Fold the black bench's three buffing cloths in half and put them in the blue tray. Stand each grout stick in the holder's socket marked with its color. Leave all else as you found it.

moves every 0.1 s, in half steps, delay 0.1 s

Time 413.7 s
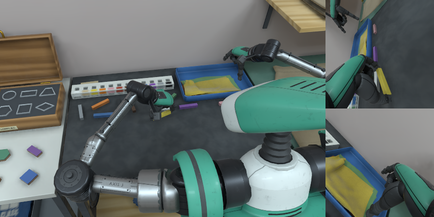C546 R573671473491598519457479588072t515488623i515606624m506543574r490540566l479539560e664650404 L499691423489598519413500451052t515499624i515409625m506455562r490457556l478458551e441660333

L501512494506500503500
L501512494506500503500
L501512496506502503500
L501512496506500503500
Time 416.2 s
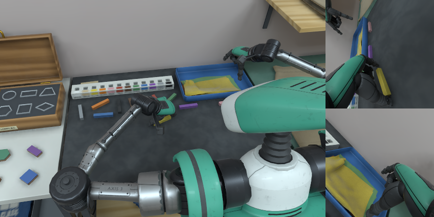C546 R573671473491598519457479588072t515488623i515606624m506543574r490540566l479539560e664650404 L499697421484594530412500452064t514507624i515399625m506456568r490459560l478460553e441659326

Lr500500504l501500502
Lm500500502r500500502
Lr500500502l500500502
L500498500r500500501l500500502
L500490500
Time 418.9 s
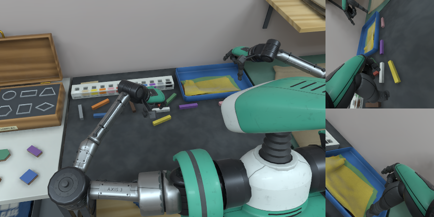C546 R573671473491598519457479588072t515488623i515606624m506543574r490540566l479539560e664650404 L489685421488597519421502439034t515487624i515419626m506457574r490459566l478461559e441657326

L452478506487478492500t500491500
L454482506487480490500t500498500i500506500
L454486506489480489500t501498500i500504500
L454492504491480489500
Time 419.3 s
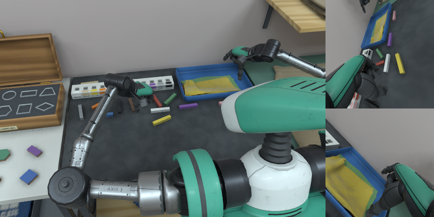C546 R573671473491598519457479588072t515488623i515606624m506543574r490540566l479539560e664650404 L479681422493599508432501427021t514478624i515428626m506457574r490459566l478460559e441656326

L454500504494478489500t501493499i501507499m500500499r500500499
L452506504496478486500t500499500i500502500m500500501r500501500
L450506505496476484500t500499500i500499500m500500501
L450508505494476485500r500500501
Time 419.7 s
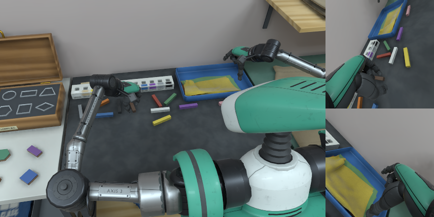C546 R573671473491598519457479588072t515488623i515606624m506543574r490540566l479539560e664650404 L469681423502600503445504416015t515475624i516433625m507457574r490460566l478461559e441655324

L448508505494476485500
L450508505496476482500
L448510505496474482500
L448510505496474484500
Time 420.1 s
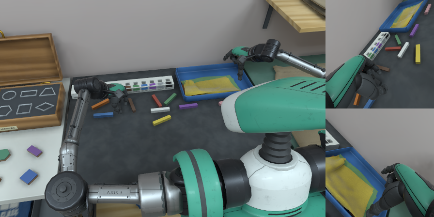C546 R573671473491598519457479588072t515488623i515606624m506543574r490540566l479539560e664650404 L457683424516599500465506407017t515475624i515431625m507457575r490460566l478460559e441654321

L450510505494476485500
L450510505494476485500
L450510506496476484500
L452510504496478484500
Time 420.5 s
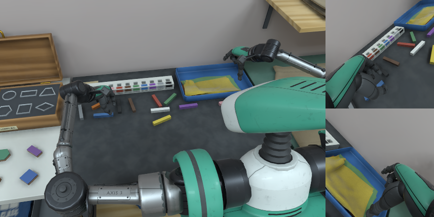C546 R573671473491598519457479588072t515488623i515606624m506543574r490540566l479539560e664650404 L447685425527596500481505402017t515475624i515431625m507457575r490460566l478460559e441654320

L456510504496478486500
L458508503496478486500
L458508503496480486500
L462508503496482488500
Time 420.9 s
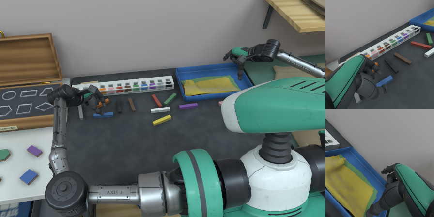C546 R573671473491598519457479588072t515488623i515606624m506543574r490540566l479539560e664650404 L437687426539592503500503400017t515475624i515431625m507457575r490460566l478460559e441655321

L466508502497484490500
L470506502497486490500
L474504501497486492500
L486502500
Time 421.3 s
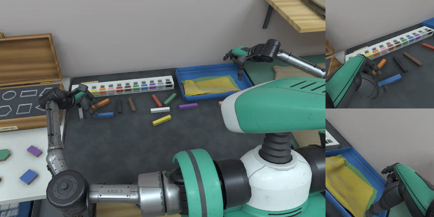C546 R573671473491598519457479588072t515488623i515606624m506543574r490540566l479539560e664650404 L431689427545589505510501401017t515475624i515431625m507457575r490460566l478460559e441656323

L496500499
L500500498500500500500
L500500500
hold
L500498500
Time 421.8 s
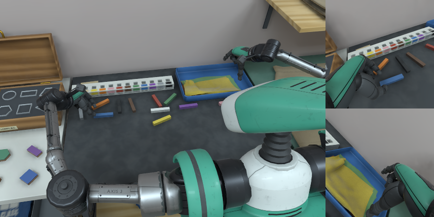C546 R573671473491598519457479588072t515488623i515606624m506543574r490540566l479539560e664650404 L430689427545589506513500401017t515475624i515431625m507457575r490460566l478460559e441656323

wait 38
L500504500500500498500i500501500
L498510500499500496500
L498516500501500496500
L498516500501502496500
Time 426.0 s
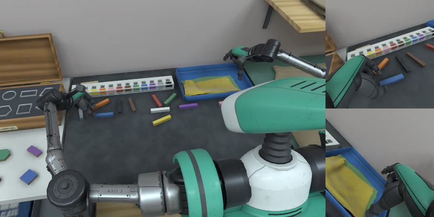C546 R573671473491598519457479588072t515488623i515606624m506543574r490540566l479539560e664650404 L430690427546588506513500401016t515475624i515431625m507457575r490460566l478460559e441657323

L498516500501502496500
L500516500499500496500
L500514500499500496500
L500512500
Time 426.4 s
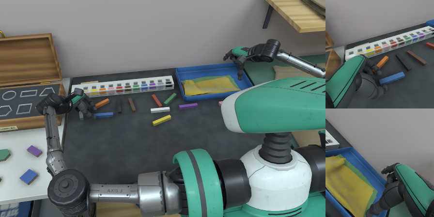C546 R573671473491598519457479588072t515488623i515606624m506543574r490540566l479539560e664650404 L429694427549587506512500401016t515475624i515431625m507457575r490460566l478460559e441658324

L500512500
L500510498
L500508498
L500506500
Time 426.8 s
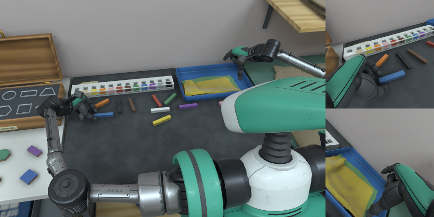C546 R573671473491598519457479588072t515488623i515606624m506543574r490540566l479539560e664650404 L429697427550586506512500401016t515475624i515431625m507457575r490460566l478460559e441658324

L500504500
hold
hold
Lt500498500i500503500
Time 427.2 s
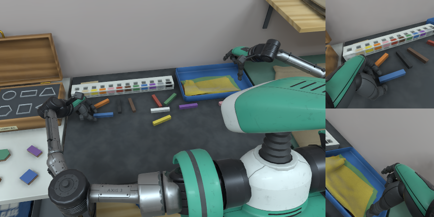C546 R573671473491598519457479588072t515488623i515606624m506543574r490540566l479539560e664650404 L429698427550586506512500401016t515475624i515431625m507457575r490460566l478460559e441658324

Lt500496500i500505500
Lt500496500i500505500
Lt500496500i500505500
Lt499496500i500506500
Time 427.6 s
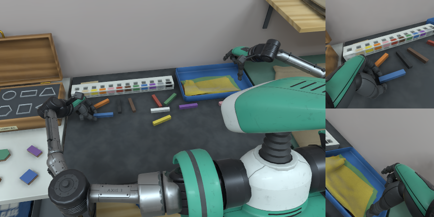C546 R573671473491598519457479588072t515488623i515606624m506543574r490540566l479539560e664650404 L429698427550586506512500401010t515472624i516436626m507457575r490460566l478460559e441658324

Li500506500
Lt500496500i501506500
Lt500496500i501506500
Lt501497499i501505498
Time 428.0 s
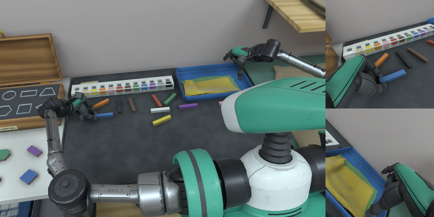C546 R573671473491598519457479588072t515488623i515606624m506543574r490540566l479539560e664650404 L429698427550586506512500401004t515468624i516442626m507457575r490460566l478460559e441658324

Lt501489496i502512495m500500497r500500498l501500499
Lt502481493i503519491r500500497l501500497
Lt502479492i503520491m500500497r500500497
Lm500500497r500500497l500500498
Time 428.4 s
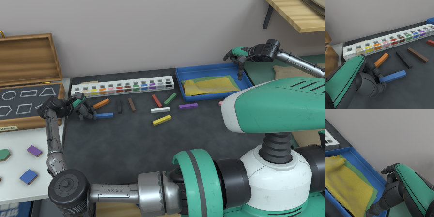C546 R573671473491598519457479588072t515488623i515606624m506543574r490540566l479539560e664650404 L429698427550586506512500401002t515467624i516444625m507457572r490460564l479460557e441658324

Li501520491m500500497r500500497l500500498
Lt506482494i493519491m500500497r500500497l500500498
Lt510484495m500500497r500500497l501499498
Lt512484494m500500497r500500497l500499498
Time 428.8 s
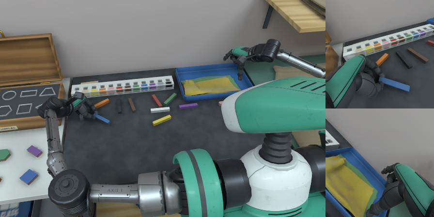C546 R573671473491598519457479588072t515488623i515606624m506543574r490540566l479539560e664650404 L429697427550586506512500401000t509464623i519444626m507457568r490460560l479460554e441658324

Lt513483494i501521490m500500497l500499498
L502500500
Lt507480493i502520491m500499498r500499498l500499498
hold
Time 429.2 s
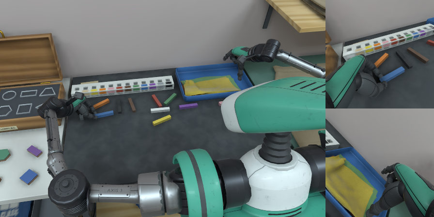C546 R573671473491598519457479588072t515488623i515606624m506543574r490540566l479539560e664650404 L429698427550586506512500401002t520467624i518444625m507456565r490460558l479459552e441658324

Lt500479493m500499498
Li496522489r499498499
Lt505480493i494522489
Lt509481493
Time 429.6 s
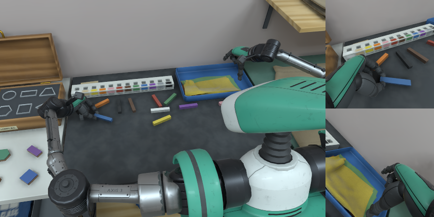C546 R573671473491598519457479588072t515488623i515606624m506543574r490540566l479539560e664650404 L429698427550586506512500401001t514466624i521444626m507455563r490458556l478458551e441658324

Li501520491
hold
hold
Lt503479492i497522489r500499500
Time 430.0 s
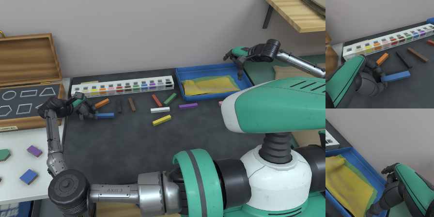C546 R573671473491598519457479588072t515488623i515606624m506543574r490540566l479539560e664650404 L429698427550586506512500401002t519467624i525445626m507455563r490458556l478458551e441658324

hold
hold
Lt504479492i503518493
hold
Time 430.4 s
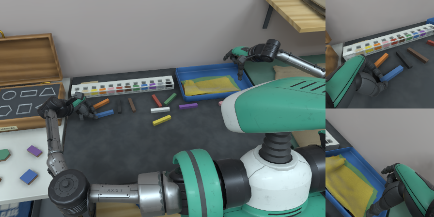C546 R573671473491598519457479588072t515488623i515606624m506543574r490540566l479539560e664650404 L429698427550586506512500401002t521467624i516444625m507455563r490457556l478458551e441658324

hold
Lt499481493i504520492
hold
Lt498482493i503521490
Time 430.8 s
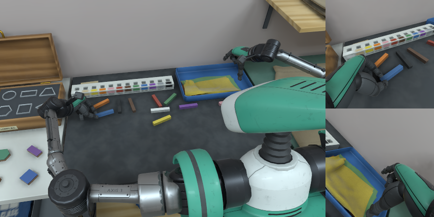C546 R573671473491598519457479588072t515488623i515606624m506543574r490540566l479539560e664650404 L429698427550586506512500401002t521466624i521443626m507455563r490457556l478458551e441658324

Li499523489
hold
Lt503480493i502520491
hold
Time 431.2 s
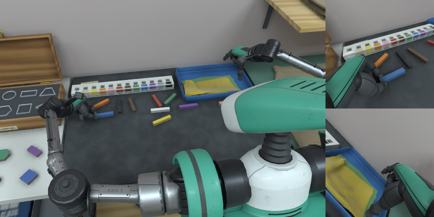C546 R573671473491598519457479588072t515488623i515606624m506543574r490540566l479539560e664650404 L429698427550586506512500401002t518467624i516444625m507455563r490457556l478458551e441658324

hold
Li495522489
Lt507481493i494523489
hold
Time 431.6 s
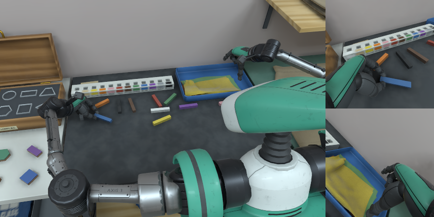C546 R573671473491598519457479588072t515488623i515606624m506543574r490540566l479539560e664650404 L429698427550586506512500401002t514466624i519444626m507455563r490457556l478458551e441658324

Lt509480492i500521490
Li503518492
Lt501479492i502519491
hold
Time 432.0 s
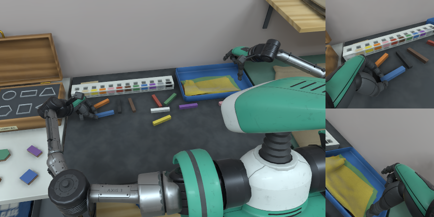C546 R573671473491598519457479588072t515488623i515606624m506543574r490540566l479539560e664650404 L429698427550586506512500401002t522466624i517444625m507455563r490457556l478458551e441658324

Lt498481493
Li500522490
hold
hold
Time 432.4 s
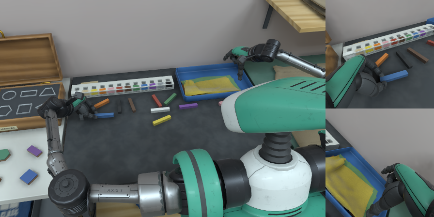C546 R573671473491598519457479588072t515488623i515606624m506543574r490540566l479539560e664650404 L429698427550586506512500401002t518466624i517443626m507455563r490457556l478458551e441658324

Lt503481493i504520492
hold
hold
Lt501481493i504520491
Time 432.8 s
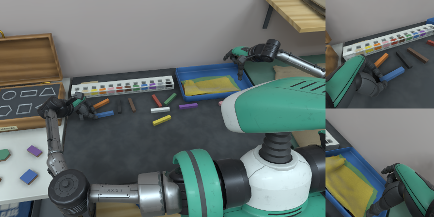C546 R573671473491598519457479588072t515488623i515606624m506543574r490540566l479539560e664650404 L429698427550586506512500401002t520466624i516443626m507455563r490457556l478458551e441658324

hold
Lt499481493
hold
hold
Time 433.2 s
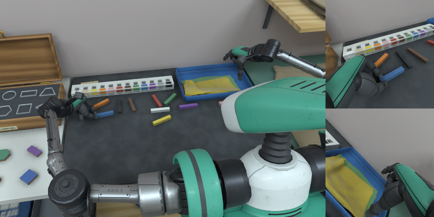C546 R573671473491598519457479588072t515488623i515606624m506543574r490540566l479539560e664650404 L429698427550586506512500401002t519466624i516443625m507455563r490457556l478458551e441658324

hold
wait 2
Lt499481493i504521491
hold
hold
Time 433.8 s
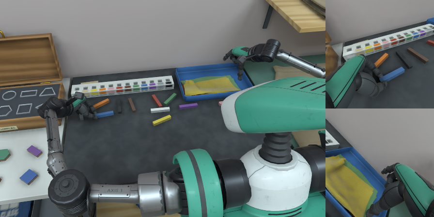C546 R573671473491598519457479588072t515488623i515606624m506543574r490540566l479539560e664650404 L429698427550586506512500401002t518466624i516443625m507455563r490457556l478458551e441658324

hold
hold
Lt499481493
hold
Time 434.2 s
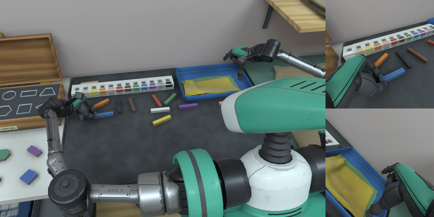C546 R573671473491598519457479588072t515488623i515606624m506543574r490540566l479539560e664650404 L429698427550586506512500401002t518466624i516443625m507455563r490457556l478458551e441658324

hold
hold
hold
hold
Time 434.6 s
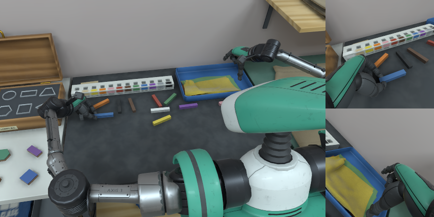C546 R573671473491598519457479588072t515488623i515606624m506543574r490540566l479539560e664650404 L429698427550586506512500401002t516466624i516443625m507455563r490457556l478458551e441658324

hold
hold
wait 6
Lt500481493
hold
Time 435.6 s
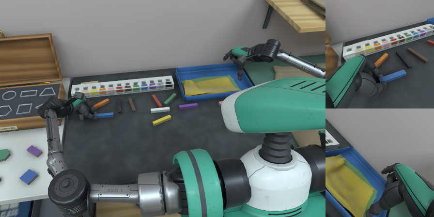C546 R573671473491598519457479588072t515488623i515606624m506543574r490540566l479539560e664650404 L429698427550586506512500401002t516466624i516443625m507455563r490457556l478458551e441658324

hold
hold
hold
hold
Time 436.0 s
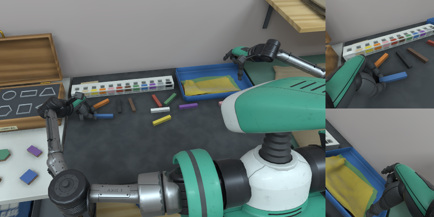C546 R573671473491598519457479588072t515488623i515606624m506543574r490540566l479539560e664650404 L429698427550586506512500401002t514466624i516443625m507455563r490457556l478458551e441658324

hold
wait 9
Lt504481493
hold
hold
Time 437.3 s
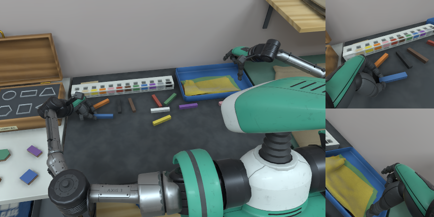C546 R573671473491598519457479588072t515488623i515606624m506543574r490540566l479539560e664650404 L429698427550586506512500401002t514466624i516443625m507455563r490457556l478458551e441658324

hold
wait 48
Lt505481493
hold
hold
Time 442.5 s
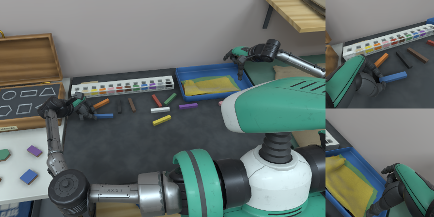C546 R573671473491598519457479588072t515488623i515606624m506543574r490540566l479539560e664650404 L429698427550586506512500401002t515466624i516443625m507455563r490457556l478458551e441658324

hold
hold
Lt501480493
hold
